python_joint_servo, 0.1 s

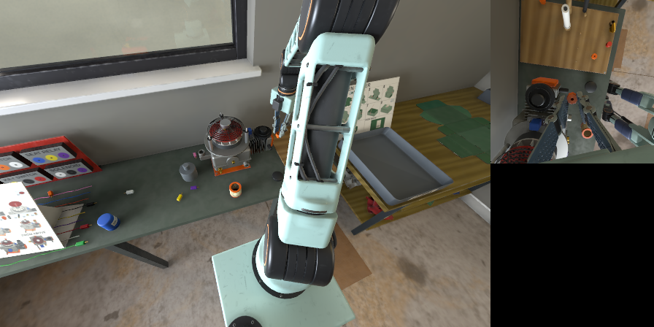R joints 27 30 2 97 -2 53 -135, 489 -219 1019, -1 -1 -100, -93 -36 1, 22. Torso joints 410. Base. Camera -10 111 1539, 57 -20 -79, -33 -94 0
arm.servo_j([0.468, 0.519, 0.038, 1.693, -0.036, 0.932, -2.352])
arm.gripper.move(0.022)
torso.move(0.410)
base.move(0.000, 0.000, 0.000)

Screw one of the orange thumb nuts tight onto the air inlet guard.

arm.servo_j([0.442, 0.494, 0.086, 1.673, -0.063, 0.985, -2.435])
arm.gripper.move(0.000)
